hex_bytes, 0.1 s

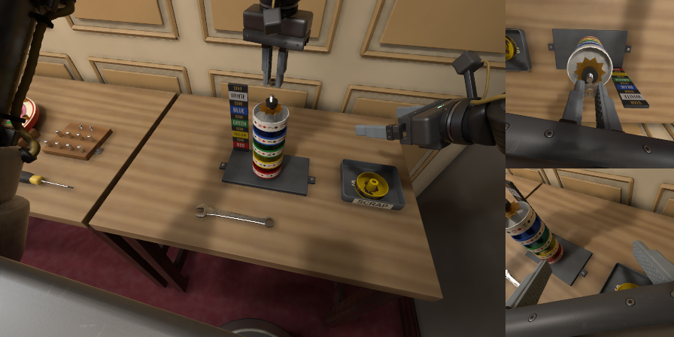R 266 308 383, -40 57 72, 88 0 48, 109. L 42 254 452, 0 100 0, -92 0 40, 16. Base. Head 15 50. Camera 567, 0 77 64, 100 0 0

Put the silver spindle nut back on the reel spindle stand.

80080080080080080001B80B800821800800800FFE800800800800800
